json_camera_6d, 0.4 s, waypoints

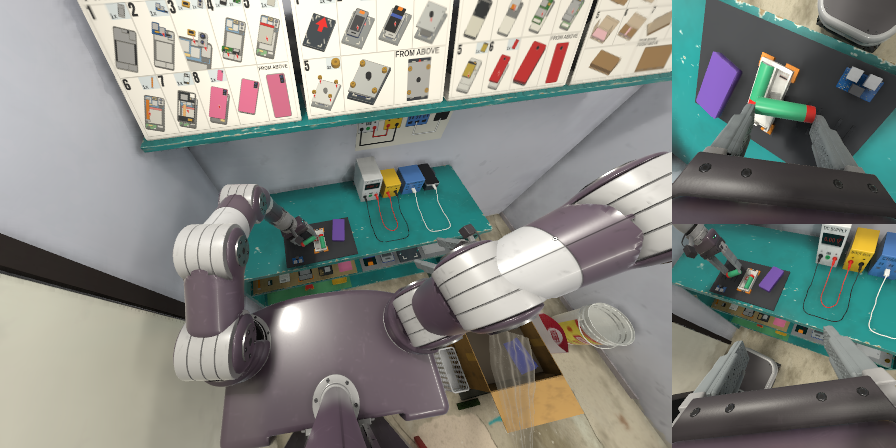R 278 85 657, -43 -7 90, 76 -58 31, 94. L -130 59 972, 38 41 83, -84 53 12, 69. Base. Camera 932, 0 -52 -85
{"right": {"position": [0.278, 0.085, 0.657], "rotation": [-0.495, -0.815, -0.301, 0.755, -0.575, 0.314], "gripper": 0.094}, "left": {"position": [-0.130, 0.059, 0.972], "rotation": [0.390, 0.738, -0.551, -0.837, 0.533, 0.122], "gripper": 0.069}, "base": [0.000, 0.000, 0.000]}

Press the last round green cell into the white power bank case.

{"right": {"position": [0.278, 0.085, 0.657], "rotation": [-0.495, -0.815, -0.301, 0.755, -0.575, 0.314], "gripper": 0.094}, "left": {"position": [-0.106, 0.057, 0.972], "rotation": [-0.404, 0.882, -0.243, -0.828, -0.240, 0.507], "gripper": 0.060}, "base": [0.000, 0.000, 0.000]}
